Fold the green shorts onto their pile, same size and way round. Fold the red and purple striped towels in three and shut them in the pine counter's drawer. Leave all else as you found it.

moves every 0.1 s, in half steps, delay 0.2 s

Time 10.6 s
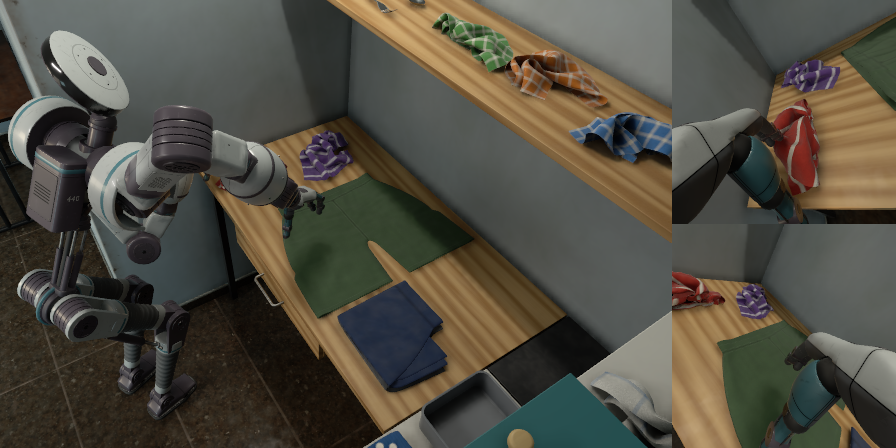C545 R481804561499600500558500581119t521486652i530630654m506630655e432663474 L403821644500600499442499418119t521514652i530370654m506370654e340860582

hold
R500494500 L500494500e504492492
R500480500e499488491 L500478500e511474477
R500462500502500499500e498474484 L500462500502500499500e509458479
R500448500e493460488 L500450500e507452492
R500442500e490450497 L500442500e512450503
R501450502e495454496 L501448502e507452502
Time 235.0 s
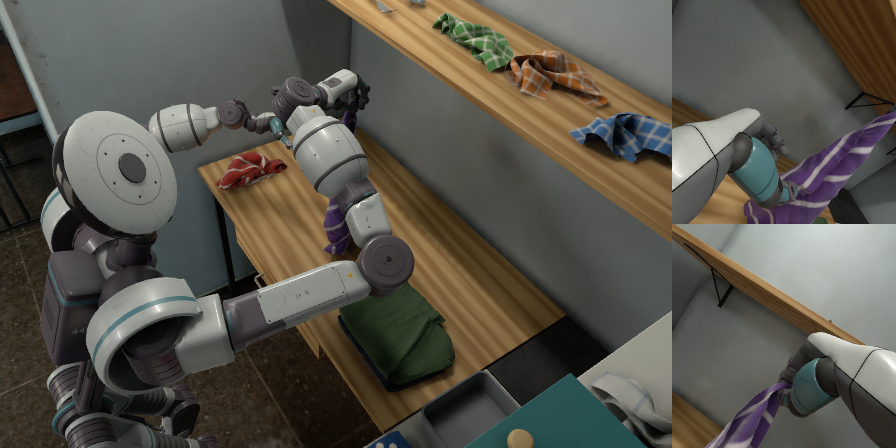C545 R518705575542582539560443556000t520551652i529568654m506567654e535722447 L482762605566526429427500432045t521475653i530409654m506409655e319767592

Le523558484
Le526560481
L500498500e527560480
Lt500497500i500501500m500503500e526556481
R500500500500502500500 L503502498500494500500t500494500i500504500m500505500
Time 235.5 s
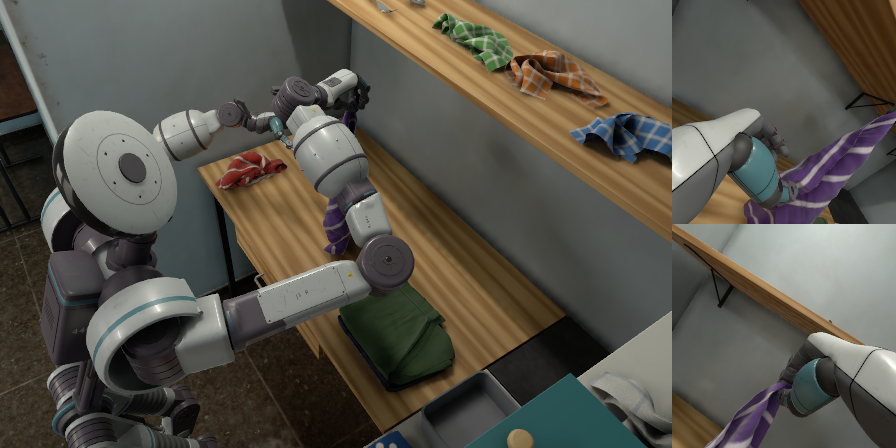C545 R518705575542582539560443556000t520551652i529568654m506567654e535722447 L482762605566526429427500432045t521475653i530409654m506409655e324782587

R500498500500504500500 L506504491499486498500t500495500
R497498500500508500500 L507506485500480497500t500499500i500501501m500501500
R497498500500510500500 L507508480500474497500t500493498i500503499m500503499e465478496
R498500501499510498500 L509508479499472498500t500499500i500501500m500501500
R500500500499508498500 L511508477499474498500i500502500
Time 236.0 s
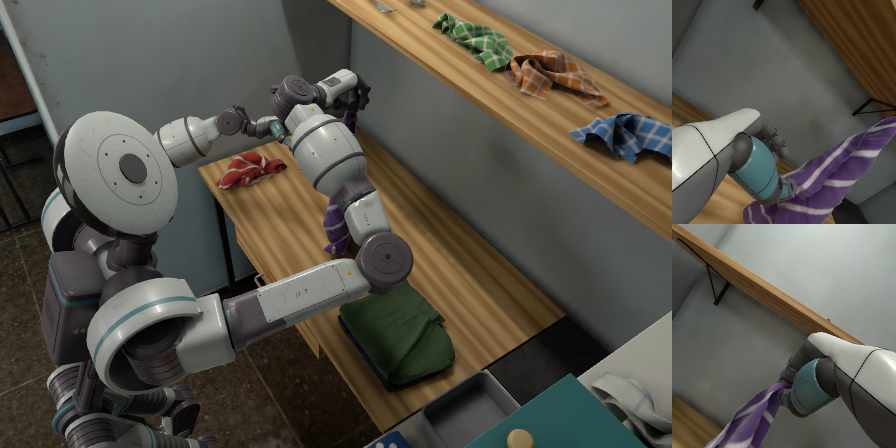C545 R518705575543582537562443553000t520551652i529568654m506567654e535721448 L484763603574525437435500424037t521470653i530412655m506414655e324787585

R500502500500508500500 L512508479500474497500
R501500502500510500500 L510508480500474497500t500501500
R500500503500510500500 L511508482499472496500
R497498502500510500500 L510508483499472496500
R497500500500510500500 L511510482499472498500
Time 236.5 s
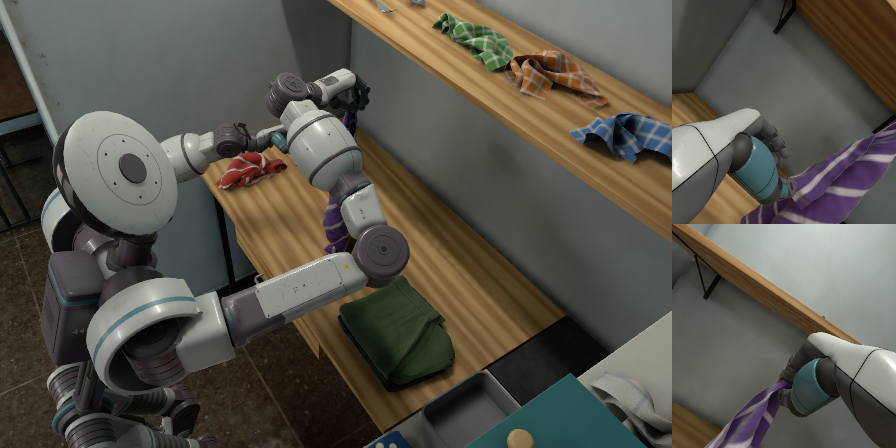C545 R518705575547582533566443548000t520551652i529568654m506567654e533720452 L487765598587523457456501410034t521469653i530414655m506415655e323795579

R499500498500510500500 L511508482499472498500
R500500500500508500500e493486510 L512510479499472498500
R501498502500508500500e493484510 L513510481499472498500
R498498501500510500500e493480508 L515508479500472497500
R498502501500510500500e491476509 L515510479500472497500
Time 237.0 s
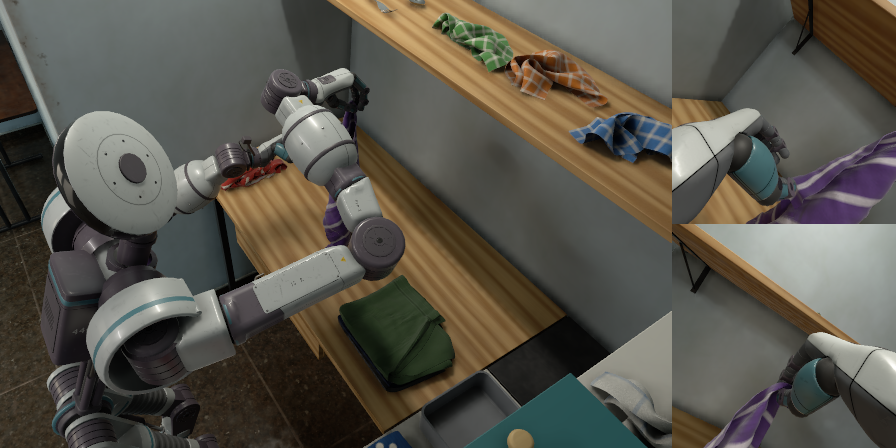C545 R518705575549582530570443543000t521551652i529568654m506567654e531718455 L490767595595521479478501402034t521469653i530415655m506415655e339821561

R498498501500510500500e494470505 L515510479499472498500e572552433
R500500500500508500500e494472505 L515512479499472498500e572546433
R498498501500508500500e491472504 L515510479500472500500e574542429
R498498501500510500500e490472507 L516510478500474500500
R498500501500510500500e491470504 L516510478499474498500
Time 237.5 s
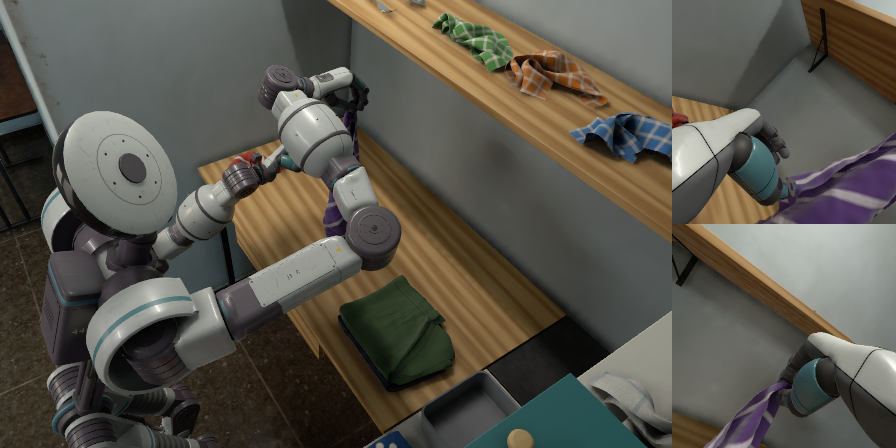C545 R518705575552582525574443536000t521551652i529568654m506567654e529711457 L493769590598519507507500400034t521469653i530415655m506415655e358837543

R498500501500508500500e491472504 L516512481499474498500
R500496500500506500500e491474501 L514508485499478498500e551514451
R500500500500506500500e494478502 L512506486500484500500e530504476
Le514500492
R498500501 L502502499500498500500
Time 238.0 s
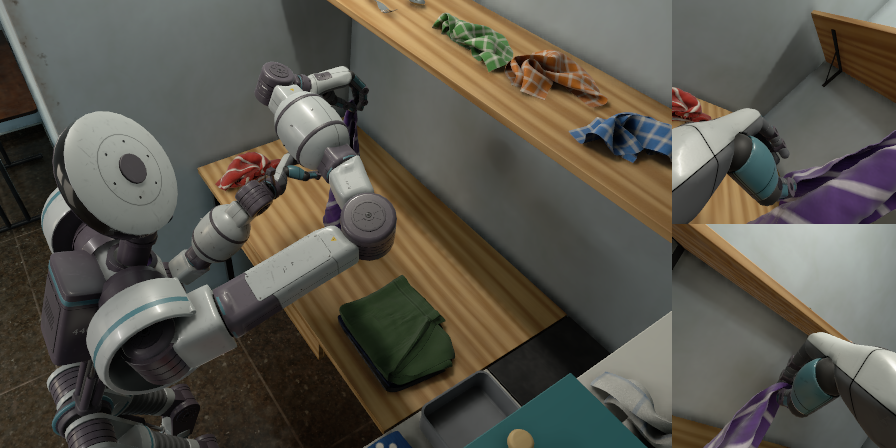C545 R518705575553582521576443530000t521551652i529568654m506567654e526704458 L497771586594517528529499404034t521469653i530415655m506415655e375844525

hold
hold
hold
hold
hold
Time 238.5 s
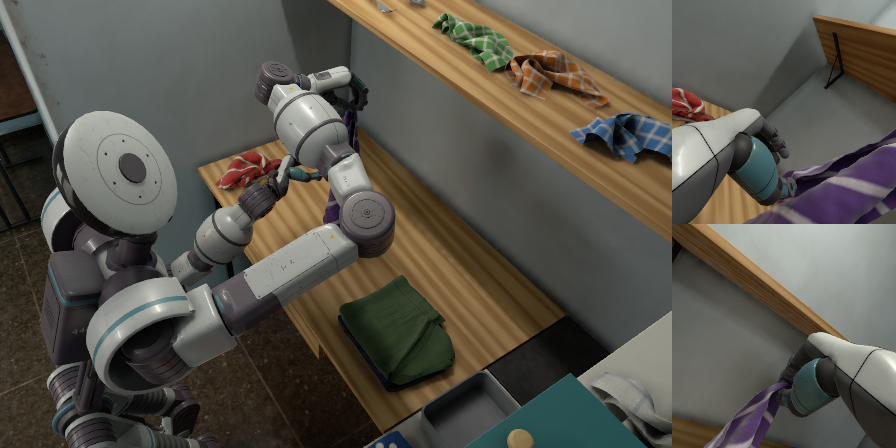C545 R518705575554582520576442529000t521551652i529568654m506567654e526702458 L497771586594517530531500405034t521469653i530415655m506415655e376845524

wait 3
L508500501
L516500501
L522500504e519496506
L525500507e520496507
L521500512e519496509
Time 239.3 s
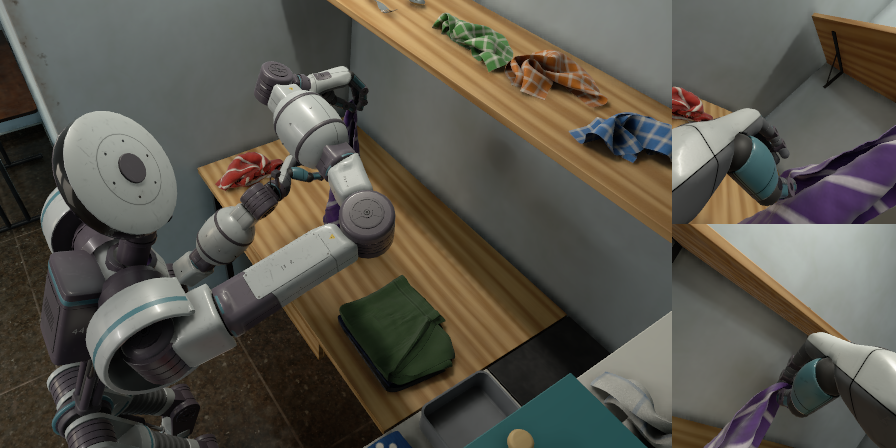C545 R518705575554582521576442529000t521551652i529568654m506567654e526702458 L499771586594517530530500405034t521469653i530415655m506415655e378844524

L518500514500498500500e516494508
L515502517
L511504519
L508508521500502500500t500499500i500501500m500501500
L505506524500504500500
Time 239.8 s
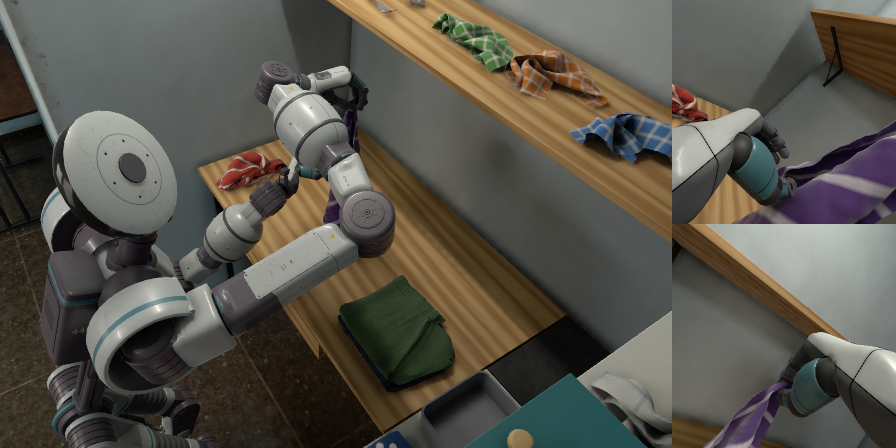C545 R518705575554582521576442529000t521551652i529568654m506567654e526702458 L505772589594517531531500405034t521469653i530415655m506415655e383843526

L500508524501510502500
L498508524500516500500
L494506522500514500500
L495504516500512500500
L497502510
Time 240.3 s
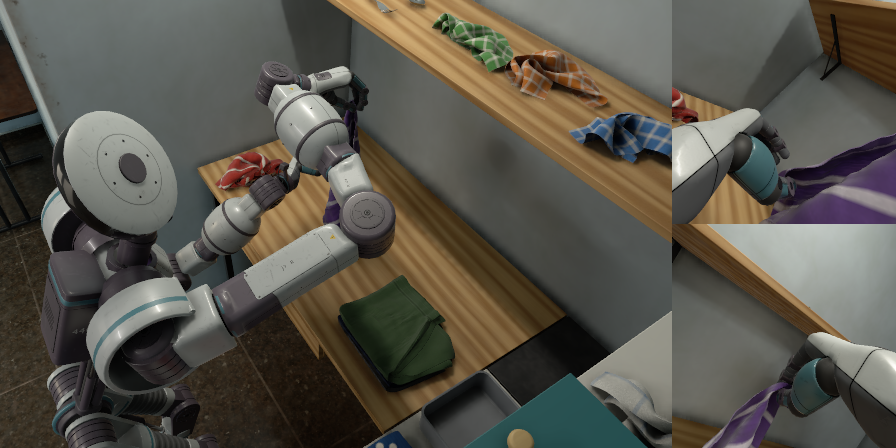C545 R518705575554582521576442529000t521551652i529568654m506567654e526702458 L506774595595518524525500403032t521468653i530415655m506416655e378841532

Le489496513
hold
hold
hold
hold
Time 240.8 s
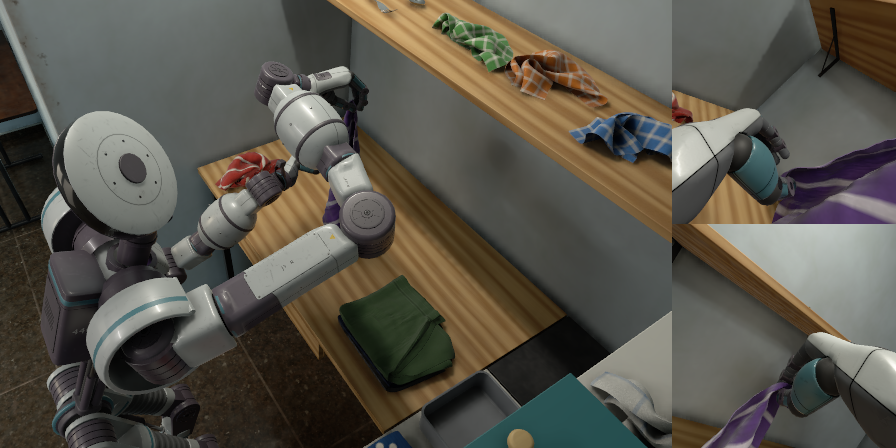C545 R518705575554582521576442529000t521551652i529568654m506567654e526702458 L505774597597518519519500402032t521468653i530416655m506416655e373840537

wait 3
L500500497t500498500i500503500m500503500
L502500496t500497499m500502499
L502502493t501487497i500508498m500504498
L502502493t500498500i500502500m500503500
L504500495t500500501i500503500m500503501
L502500496t499500502i500502501m500504501
L502500496t500498501i500504500m500504500
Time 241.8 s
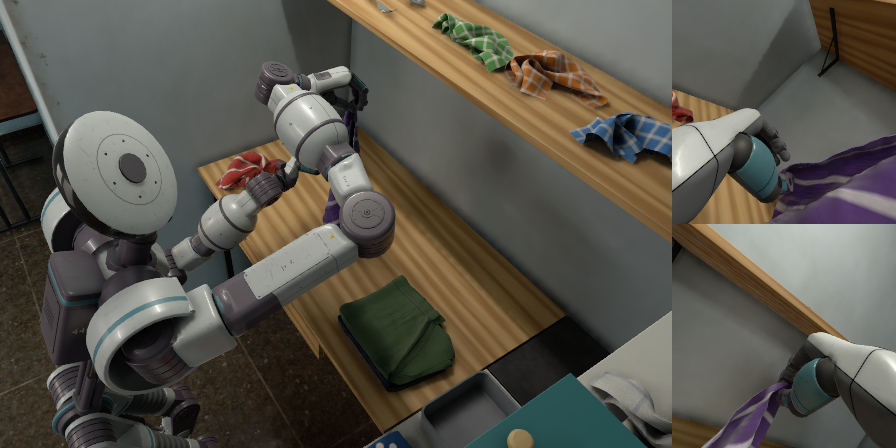C545 R518705575554582521576442529000t521551652i529568654m506567654e526702458 L505775596597518519519500402020t522461652i530421654m506419653e374840536

L501500494t500496500i500504500m500505500
L502500493t500495500i500505500m500505500
Lt500495500i500504500m500505500
Lt500495500i500505500m500505500
L502500499t500495500i500505500m500505500
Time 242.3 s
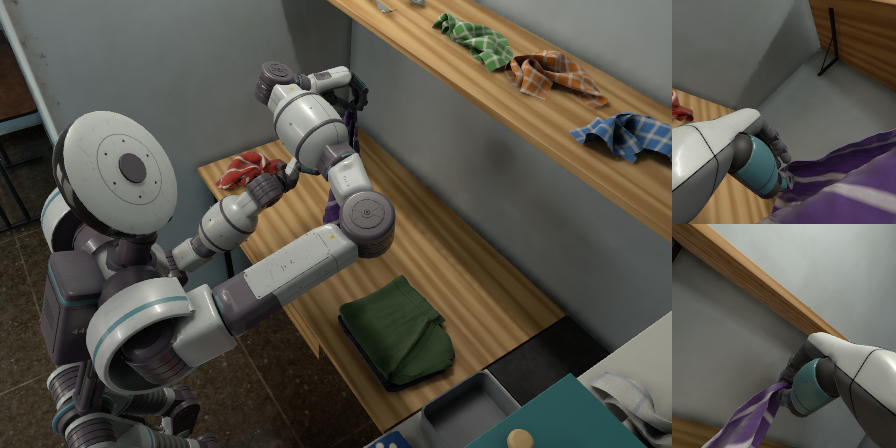C545 R518705575554582521576442529000t521551652i529568654m506567654e526702458 L506774595597517519519500402014t522460653i529425654m506425654e375841535

Lt500495500i500505500m500505500
Lt500495500i500505500m500505500
Lt500495500i500505500m500505500
Lt500494500i500506500m500505500
Lt500492499i500507499m500504500
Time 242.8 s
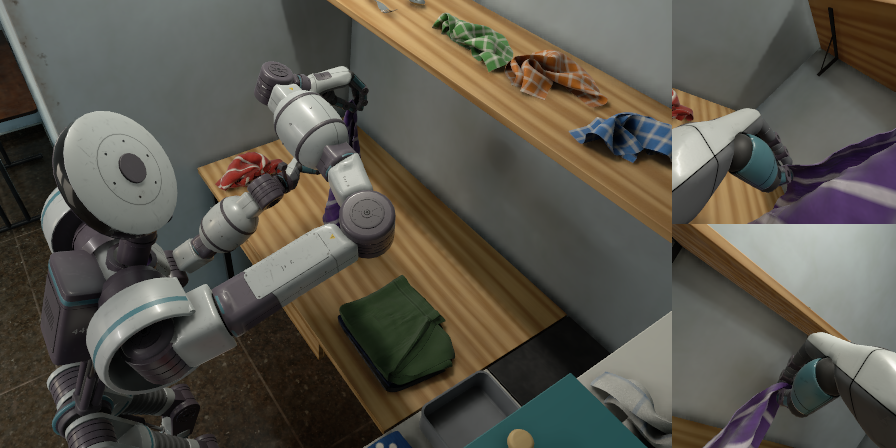C545 R518705575554582521576442529000t521551652i529568654m506567654e526702458 L506775594597518519519500402000t522452654i530432655m506434655e375841535

Lt501484495i500512496m500504498
Lt502471489i499520492m500509495
Lt504464484i498526489m501511494
Li498525489
hold
Lt504466485
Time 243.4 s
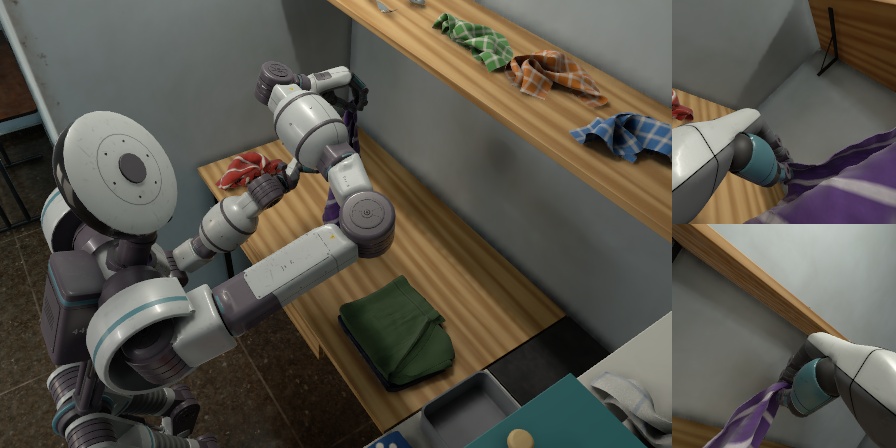C545 R518705575554582521576442529000t521551652i529568654m506567654e526702458 L506775594597518519519500402000t522451654i531434656m506440654e375841535

hold
hold
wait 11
R500500497500498500500e501488492 L495494506502506503500
R502500496500496500500e502480486 L489490515504512509500
R502500493500496500500e506482481 L485482523506518515500
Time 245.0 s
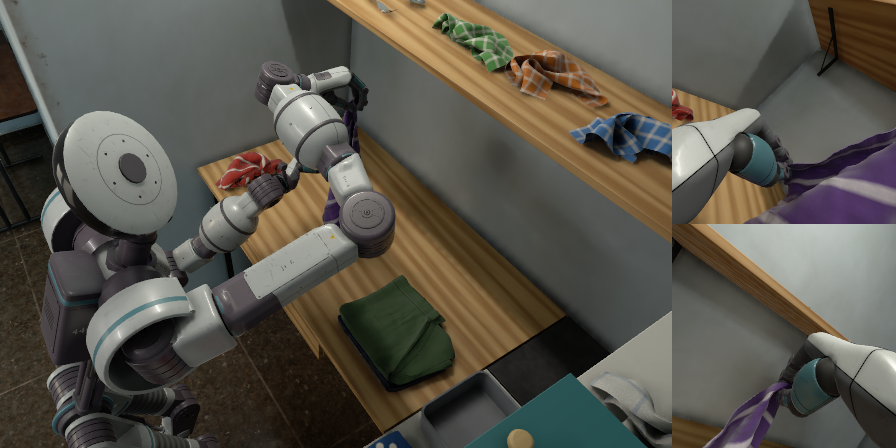C545 R518705575554582521576442529000t521551652i529568654m506567654e526702458 L506775594597518519519500402000t520448654i530434656m507439655e375841535

R504506492500494500500e509490479 L481480529506522518500
R507504492500494500500e511494477 L480474530507524520500
R507500490501494502500e511496477 L481470529510524520500
R505506489500494503500 L484472526508524521500
R506504488500494500500 L484470526507524520500
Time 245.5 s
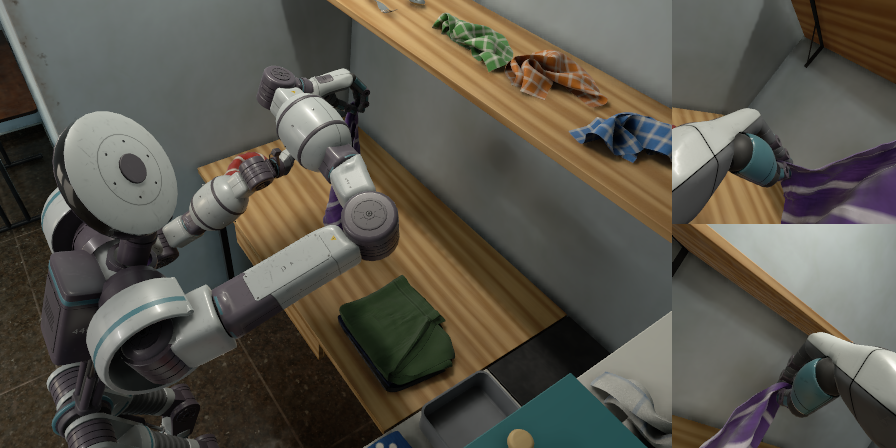C545 R519705573553581523575442533000t521551652i529568654m506567654e528698453 L503770600595529505503507400000t520448653i530434656m507438655e363830555

R509506489500494500500 L483472525507524520500
R507506490500494500500 L485470523510524520500
R507504490500494500500 L488468521510524520500
R509506489498494501500 L488468521511522519500
R508506487500492503500 L488466521516520518500
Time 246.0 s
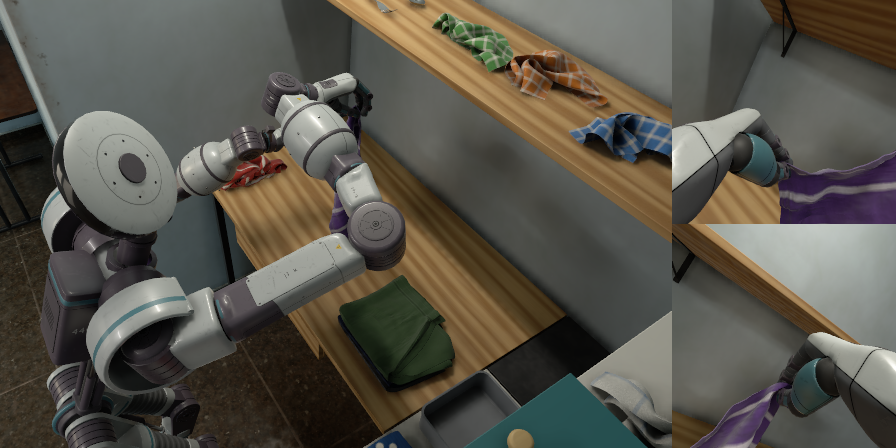C545 R521707570551582526573442537000t521551652i529568654m506567654e531700448 L498764606588546488480513403000t520447653i530434656m507438655e350809577

R508504487500492503500 L489466518519518516500
R509504489500494503500 L489464518521518515500
R508506487498494501500 L489464518521518515500
R508506487500492500500 L489464518522518516500
R509506486501492502500 L491462514520518517500
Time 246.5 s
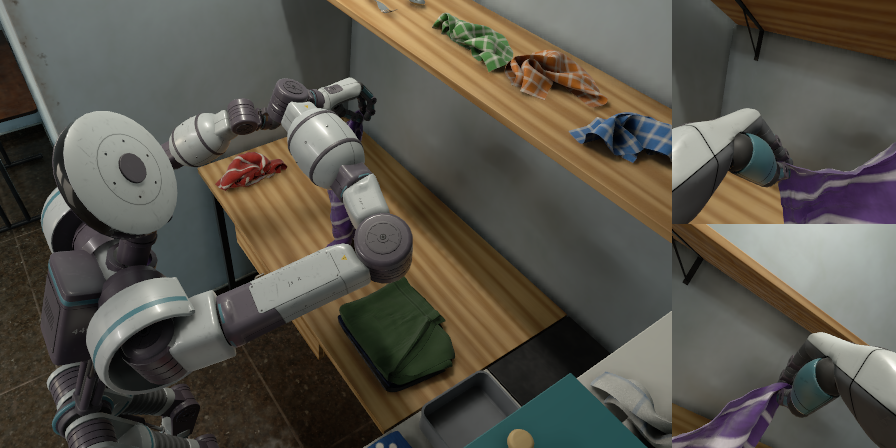C545 R523709567548583528571444542000t521551652i529568654m506567654e534703442 L495756610576562481460523411000t519447653i530434656m506437655e344789590

R509506486500494503500 L492460513519518516500
R512508486498494501500 L494460509521518515500
R511508487498492501500e508502474 L496458508521518515500
R509506486500492503500e509502471 L498458504521516515500
R509504486500494503500e509514479 L498456501524514512500
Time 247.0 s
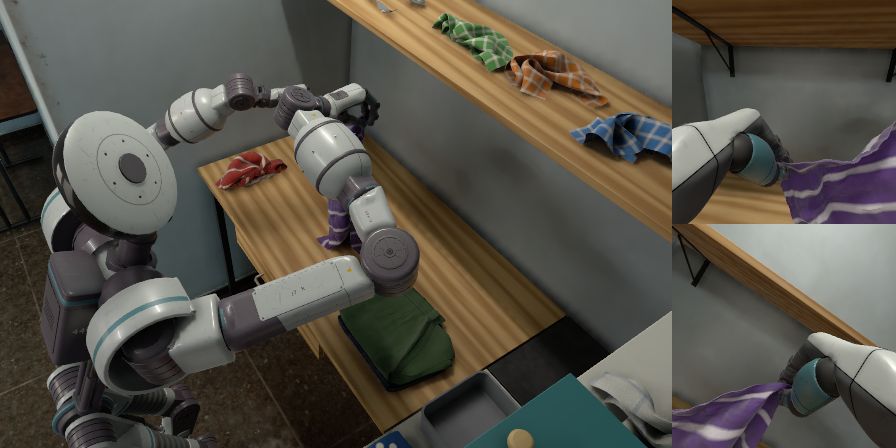C545 R525710564546583531569445547000t521551652i529568654m506567654e537706435 L492746614563576483442532425000t519447653i530434656m506437655e343773597

R509506486498494501500e511530482 L500452497527512510500
R511508485497492502500 L502454496528510507500
R511508485498492504500 L502450496528508507500
R511506485500492503500 L502448493529508509500
R511506485498492501500 L502446493530508508500
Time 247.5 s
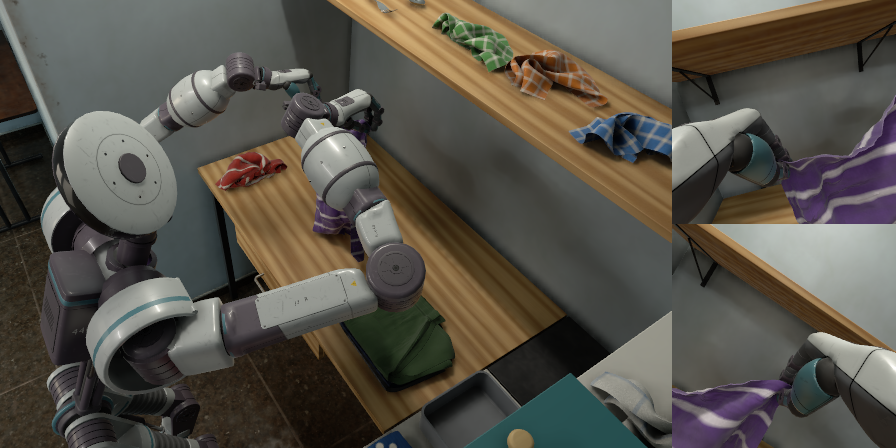C545 R527712560542585532567447553000t521551652i529568654m506567654e540710429 L492734615553585494429540442000t518446653i530434656m506436656e348764601

R511508485497494502500 L505444489529510506500
R511508485498494504500 L505444489528510507500
R509506486500494503500 L504452492522506506500
R507504490 L505464494518504504500
R504502495498498501500 L502482496
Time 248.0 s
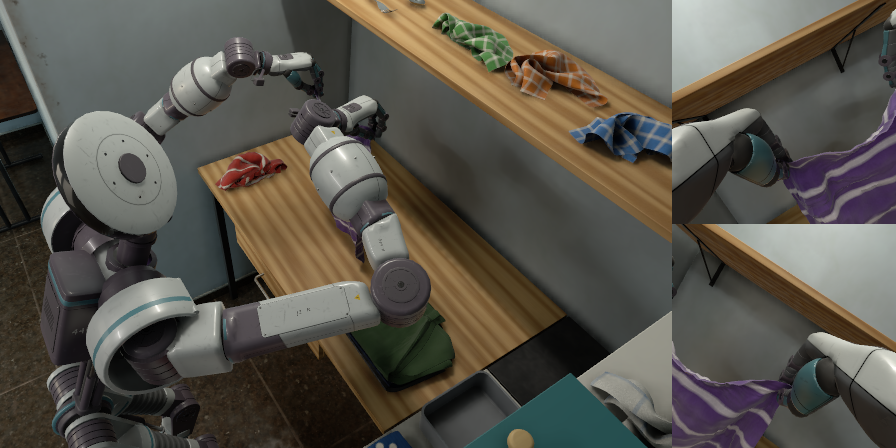C545 R530714556538586533564450558000t521551652i529568654m506567654e542713421 L492720614547587514422549461000t518446653i530435656m506436656e356757604

L499494498503502500500
R498500501
hold
hold
hold
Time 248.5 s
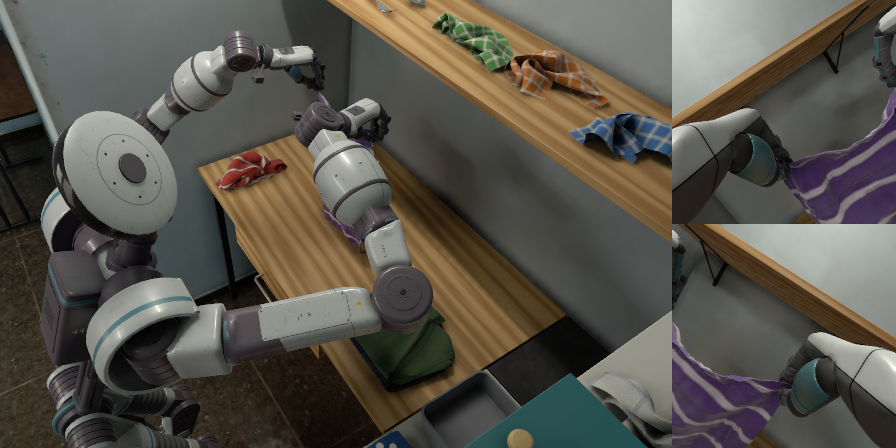C545 R531715555536587534563451559000t521551652i529568654m506567654e542714419 L493715613546587520420550466000t518446653i530435656m506436656e359754605

hold
hold
hold
hold
hold
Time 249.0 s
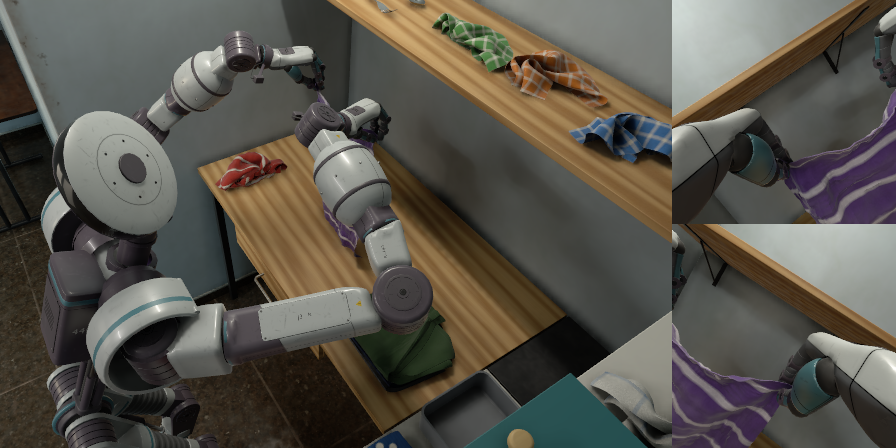C545 R531715554536587534563451559000t521551652i529568654m506567654e542714419 L493715613546587520420550466000t518446653i530435656m506436656e359755605

hold
hold
hold
hold
hold
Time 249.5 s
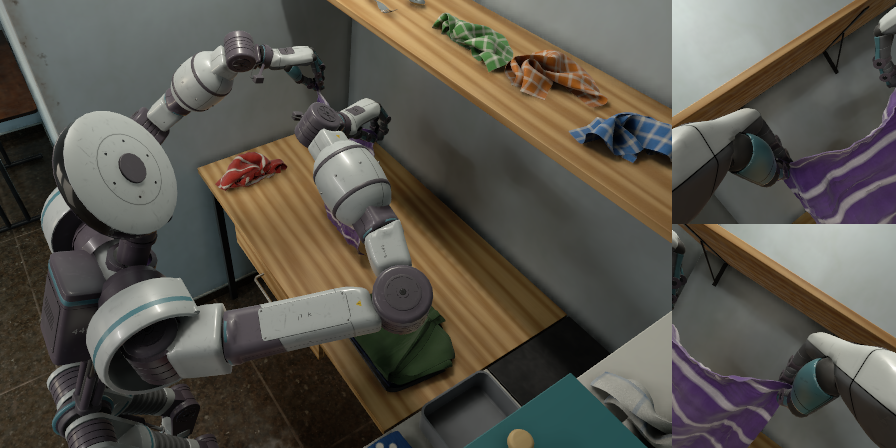C545 R531715555536587534563451559000t521551652i529568654m506567654e542714419 L493715613546587520420550466000t518446653i530435656m506436656e359755605

hold
hold
hold
hold
hold
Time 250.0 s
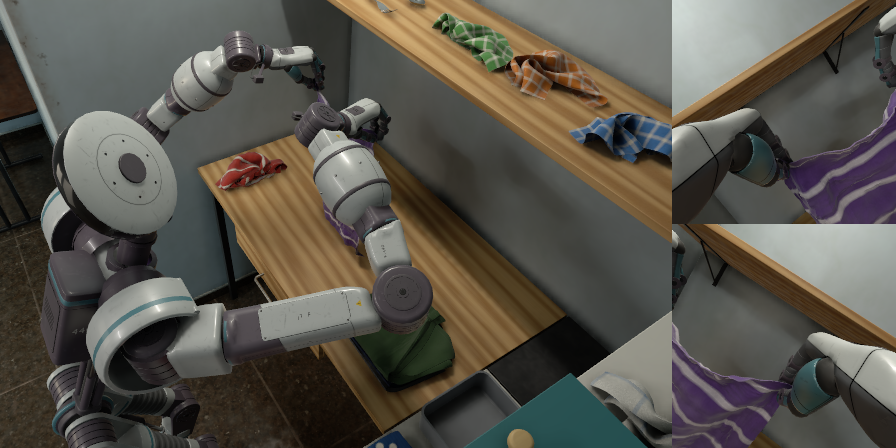C545 R531715555536587534563451559000t521551652i529568654m506567654e542714419 L493715613546587520420550466000t518446653i530435656m506436656e359755605

hold
hold
hold
hold
hold
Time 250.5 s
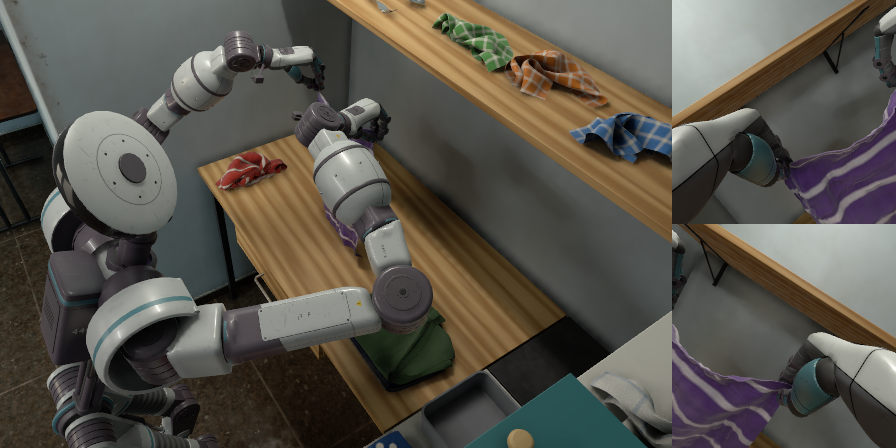C545 R531715555536587534563451559000t521551652i529568654m506567654e542714419 L493715613546587520420550466000t518446653i530435656m506436656e359755605

hold
hold
hold
hold
hold
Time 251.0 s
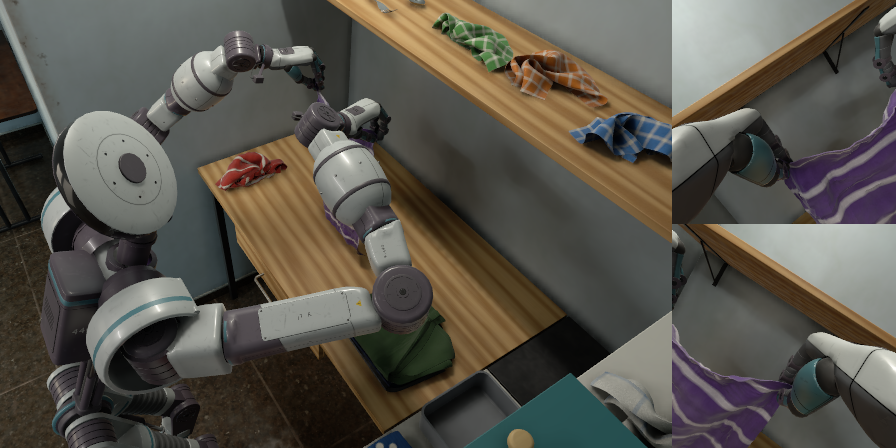C545 R531715555536587534563451559000t521551652i529568654m506567654e542714419 L493715613546587520420550466000t518446653i530435656m506436656e359755605

hold
R506500505502500499500 L506500505502500499500
R514500509503500498500 L514500512502500496500
R522502514504500495500e500502500 L520502517501500494500
R529502519505502494500e502504499 L524502522502498493500
R530500520505502494500e500506503 L526500523504498492500e510504500
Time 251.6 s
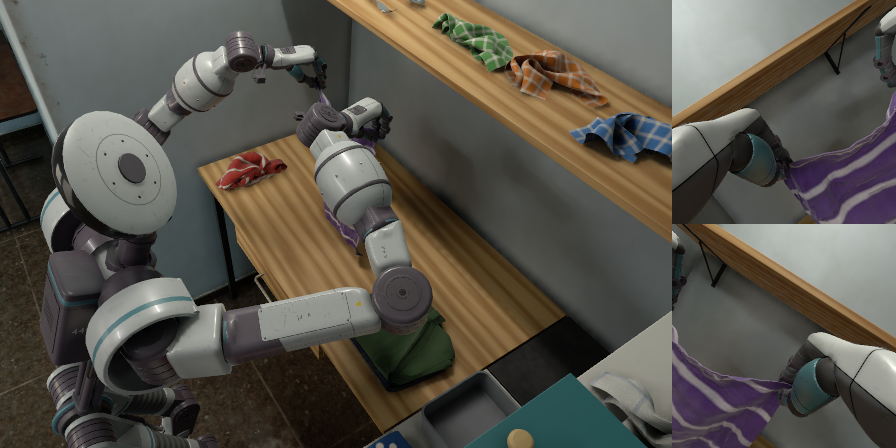C545 R533715556537586535563449559000t521551652i529568654m506567654e542715419 L495715615548586520421552467000t518446653i530435656m506436656e360755605

R527502520505500494500e501508504 L526500523504498492500e512504499
R527500517505500494500e501510502 L525498524504498492500
R527502517506500495500e501512504 L526502523502500493500
R529500519506502495500e501510504 L526502523502500493500
R530498520507502492500e499506506 L525498524504498492500
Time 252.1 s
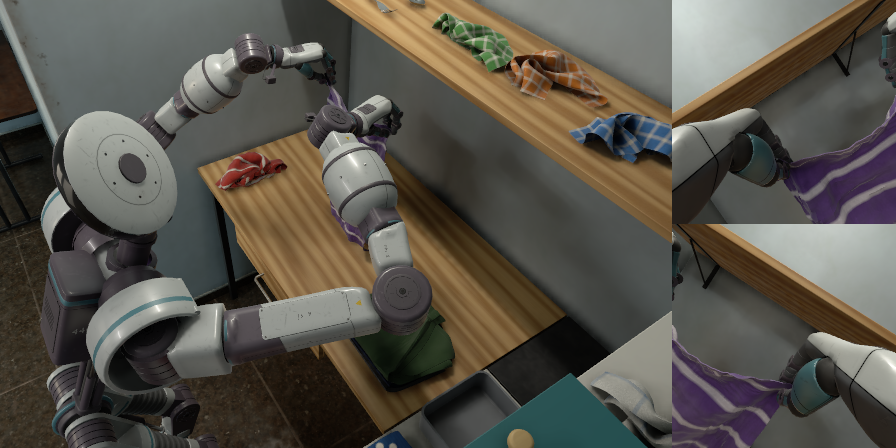C545 R541715561542582538560443556000t521551652i529567654m506567654e542716420 L502715621553582523425557467000t518446653i530435656m506436656e364757604

R529502519507502492500 L525502524505498494500
R529502519505500494500 L525500521504498492500
R529504519505500494500 L526502523504498492500
R527502520505500494500 L525500524504500492500
R527502520505502494500 L525500524504500492500
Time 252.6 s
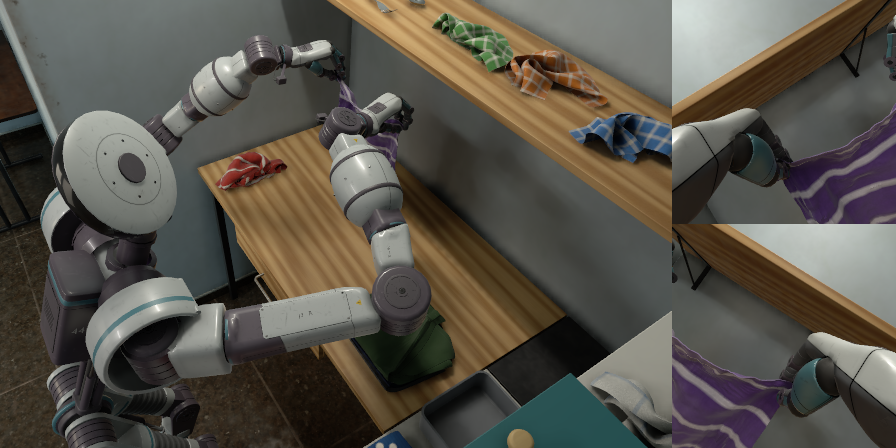C545 R549715567547578542558437552000t521551652i529567654m506567654e542719422 L509715627558578526429563468000t518446653i530435656m506436656e368760604

R527500520505502494500e499502508 L525500524504498492500
R529500519508502494500 L525502524504498492500
R527498517508500494500 L525500521504498492500
R524502512504500495500 L521500519
R517500510504500495500 L517500513502500496500
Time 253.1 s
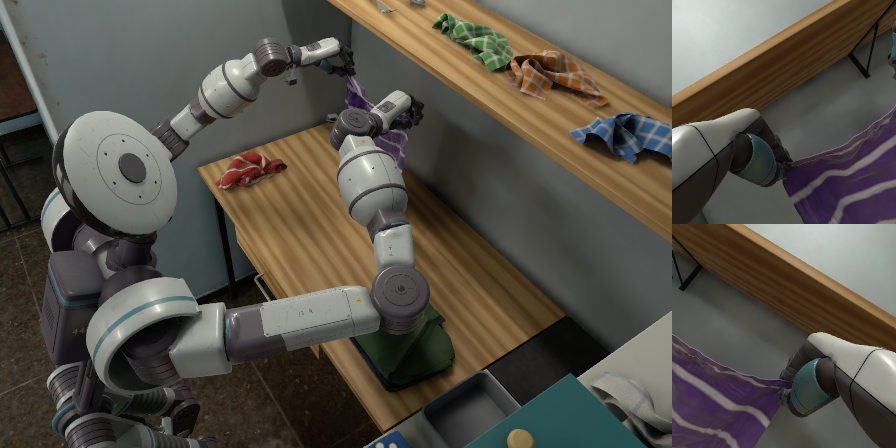C545 R557715572552573545555431548000t521551652i529567654m506567654e542721424 L517715634562573529434569469000t518447653i530435656m506436656e374763603

R509500506 L508500507
hold
hold
hold
hold
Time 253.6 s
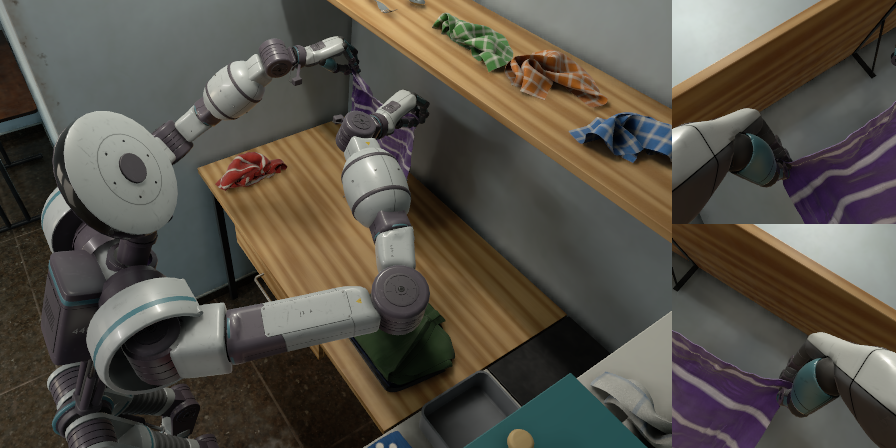C545 R560715574554570547553429546000t521551652i529567654m506567654e542723425 L520715636564571529436570470000t518447653i530435656m506436656e377764602

hold
hold
hold
hold
hold
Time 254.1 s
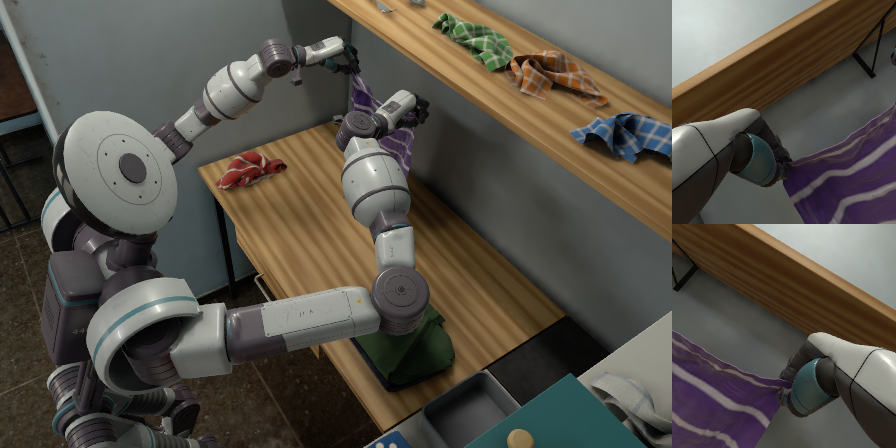C545 R560715574554570547553429546000t521551652i529567654m506567654e542723425 L520715636564571530436571470000t518447653i530435656m506436656e376764602

hold
hold
hold
hold
hold
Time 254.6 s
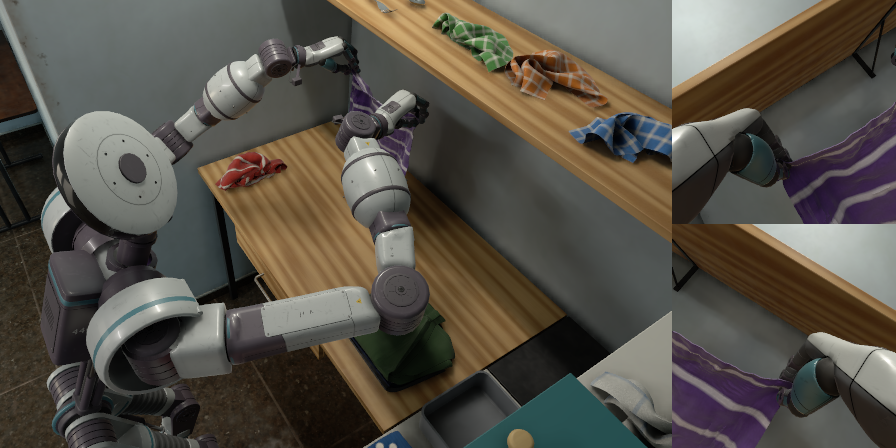C545 R560715574554570547553429546000t521551652i529567654m506567654e542723425 L520715636564571530436571470000t518447653i530435656m506436656e376764602

hold
hold
hold
hold
hold
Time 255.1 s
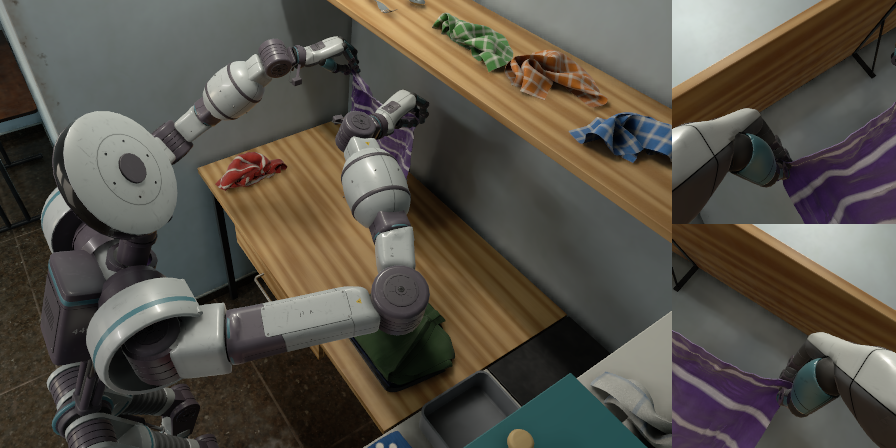C545 R560715574554570547553429546000t521551652i529567654m506567654e542723425 L520715636564571530436571470000t518447653i530435656m506436656e376764602

hold
hold
hold
hold
hold
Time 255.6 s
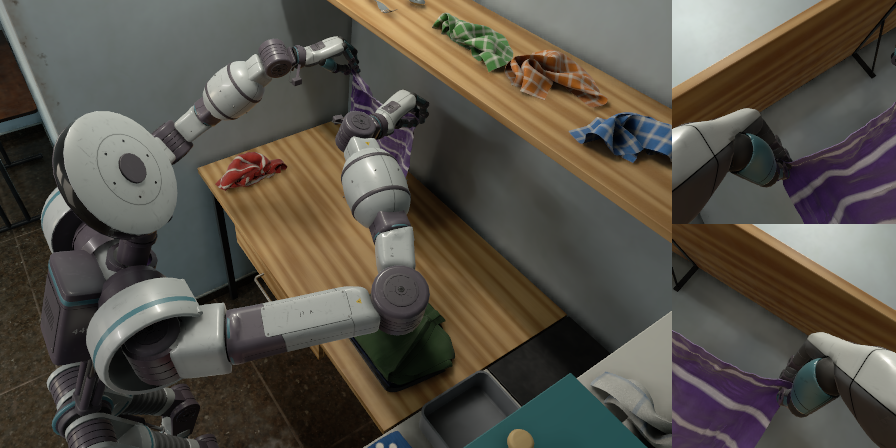C545 R560715574554570547553429546000t521551652i529567654m506567654e542723425 L520715636564571530436571470000t518447653i530435656m506436656e376764602

hold
hold
hold
hold
hold
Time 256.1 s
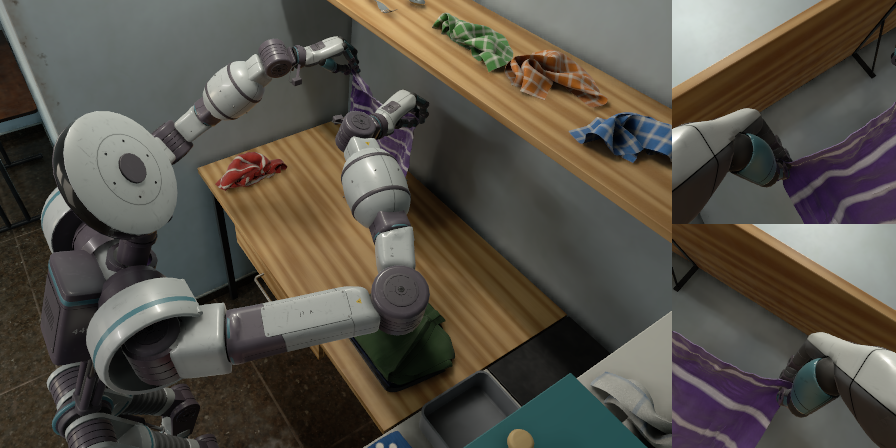C545 R560715574554570547553429546000t521551652i529567654m506567654e542723425 L520715636564571530436571470000t518447653i530435656m506436656e376764602

hold
hold
hold
hold
hold
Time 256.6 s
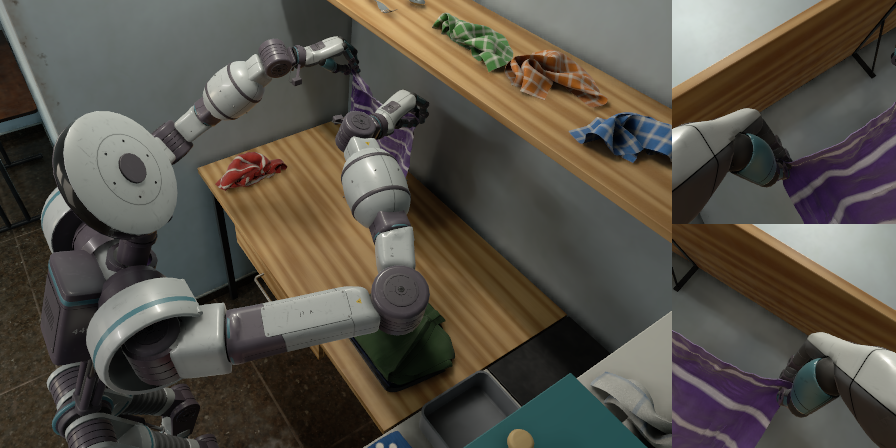C545 R560715574554570547553429546000t521551652i529567654m506567654e542723425 L520715636564571530436571470000t518447653i530435656m506436656e376764602

hold
hold
R491506494498500501500 L491506494
R482514486498500504500 L482512489500500503500
R473522480498502504500e503502488 L471520481498500504500
R467526475495502504500 L465524476498500504500
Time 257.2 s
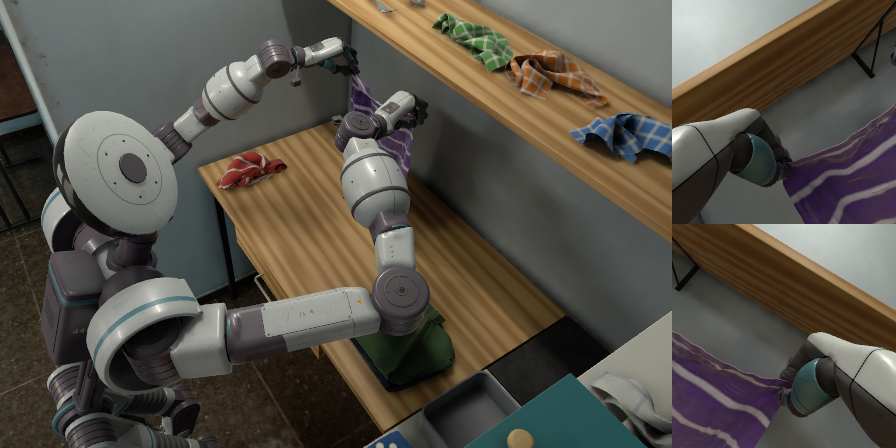C545 R559716574553571546553430547000t521551652i529567654m506567654e542723425 L519716635564571530436570470000t518447653i530435656m506436656e376764602

R464528474494500505500 L461528477499500506500
R464530477495500506500 L464530477498500507500
R466534478495500506500 L467534479498500507500
R469536478495500506500e502506489 L469536478495500506500
R470536480495500506500e502504489 L469536478496500508500
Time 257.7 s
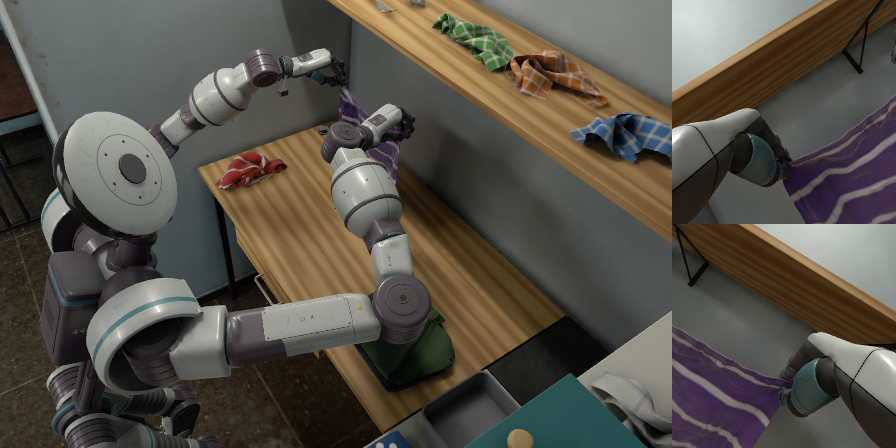C545 R549724567550575544557434549000t521551652i529567654m506567654e543725422 L509724629560574529433567469000t518446653i530435656m506436656e365766602

R469536481495500506500e501508494 L469536478496500508500
R466538480495500506500e500514497 L470540480496500508500
R466536480495500506500e500512497 L470538480498500507500
R466534480494500505500e500510497 L467534479498500507500
R467536479495500504500e501512494 L466534478498500507500
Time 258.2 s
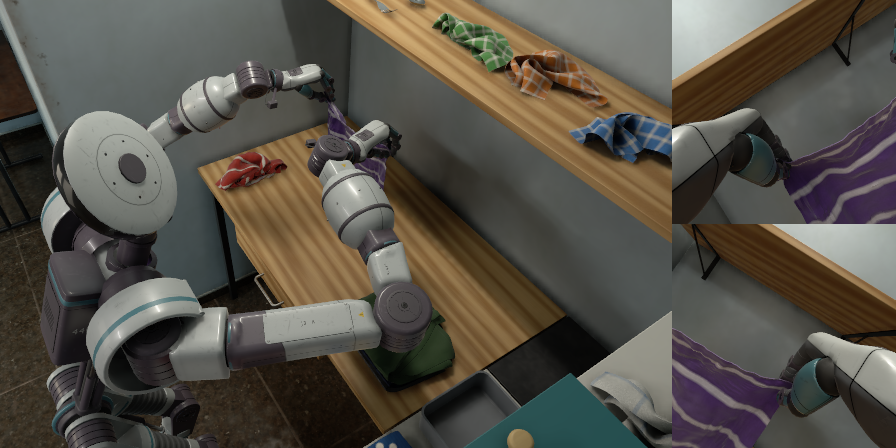C545 R541734561546579540560439552000t521551652i529567654m506567654e544728419 L500734624556579526429562466000t518446653i530435656m506436656e354767601

R466534478496500505500e501512494 L465532476496500505500
R465536476e502514496 L467536475496502505500e448486493
R464534477497500502500e500514497 L467536475498502504500
R464532477497500502500e499512498 L464534477498500504500
R464532477495500504500e499512498 L464534477498500504500
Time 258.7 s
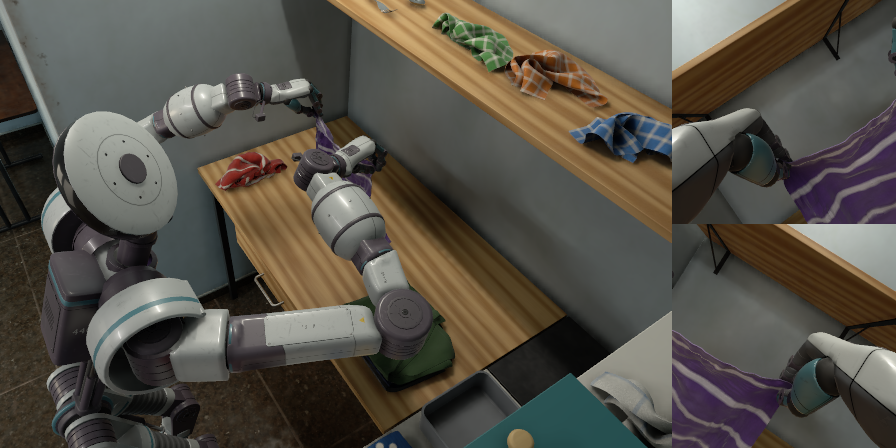C545 R531744555543582538562443554000t521551652i529567654m506567654e544732417 L491743617552582525426558465000t518446653i530435656m506436656e341765600

R464532477496502505500e500512500 L465530476498500504500
R461530477e502512499 L464528474498500504500
R462524475497500502500 L462526475498500504500
R460518475497500502500 L461520474498500504500
R458518473495500504500 L460520472498500504500
